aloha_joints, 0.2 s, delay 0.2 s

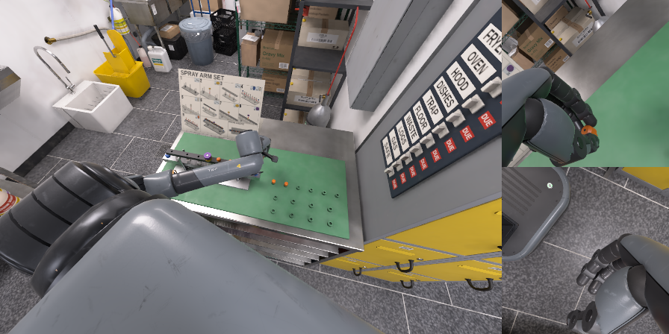R joints -37 12 -8 78 11 -55 -5, 13 -338 701, -78 0 -62, 62 1 -78, 32, tips 17 23 124, 26 71 125, 6 71 124, -15 71 121. L joints 4 41 -36 111 4 -66 57, 524 224 998, 1 1 -100, -99 -14 -1, 7, tips 17 -35 123, 25 -59 125, 6 -58 124, -14 -43 56. Torso joints 878. Base. Head 31 57. Camera 110 35 1619, 46 27 -84, 51 -86 0
[0.075, 0.717, -0.622, 1.944, 0.075, -1.148, 0.992, 0.07, 0.017, -0.035, 0.123, 0.025, -0.059, 0.125, 0.006, -0.058, 0.124, -0.014, -0.043, 0.056, -0.653, 0.214, -0.147, 1.358, 0.194, -0.959, -0.090, 0.33, 0.017, 0.023, 0.124, 0.026, 0.071, 0.125, 0.006, 0.071, 0.124, -0.015, 0.071, 0.121, 0.878, 0.000, 0.000, 0.000, 0.533, 1.001]

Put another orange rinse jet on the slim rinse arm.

[-0.123, 0.934, -0.403, 2.108, 0.244, -1.105, 0.960, 0.00, 0.018, -0.046, 0.119, 0.024, -0.052, 0.122, 0.006, -0.054, 0.122, -0.013, -0.042, 0.056, -0.654, 0.214, -0.147, 1.360, 0.194, -0.959, -0.091, 0.32, 0.017, 0.023, 0.124, 0.026, 0.071, 0.124, 0.006, 0.070, 0.125, -0.015, 0.071, 0.121, 0.877, 0.000, 0.000, 0.000, 0.532, 1.000]
